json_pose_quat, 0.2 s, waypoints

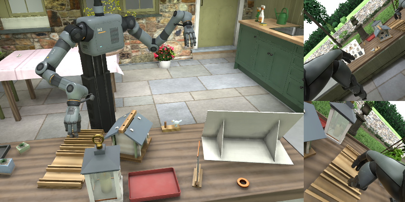R 494 -534 945, 2 -3 -100, 64 -77 4, 36, tips 17 21 123, 26 73 125, 6 73 125, -13 40 66. L 503 400 1205, 17 -14 -98, -74 63 -22, 96, tips 17 13 122, 29 -106 123, 6 -107 125, -18 -107 121. Base. Camera 1466 -964 1640, -62 63 -47, 72 69 -3
{"right": {"position": [0.494, -0.534, 0.945], "rotation": [0.019, 0.940, 0.341, 0.002], "gripper": 0.036, "thumb": [0.017, 0.021, 0.123], "index": [0.026, 0.073, 0.125], "middle": [0.006, 0.073, 0.125], "ring": [-0.013, 0.040, 0.066]}, "left": {"position": [0.503, 0.400, 1.205], "rotation": [0.050, -0.417, 0.902, -0.098], "gripper": 0.096, "thumb": [0.017, 0.013, 0.122], "index": [0.029, -0.106, 0.123], "middle": [0.006, -0.107, 0.125], "ring": [-0.018, -0.107, 0.121]}, "base": [0.000, 0.000, 0.000]}

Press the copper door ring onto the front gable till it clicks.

{"right": {"position": [0.511, -0.566, 0.921], "rotation": [0.008, 0.939, 0.345, -0.003], "thumb": [0.017, 0.020, 0.124], "middle": [0.006, 0.074, 0.125]}, "left": {"position": [0.503, 0.401, 1.205]}, "base": [0.000, 0.000, -0.001]}
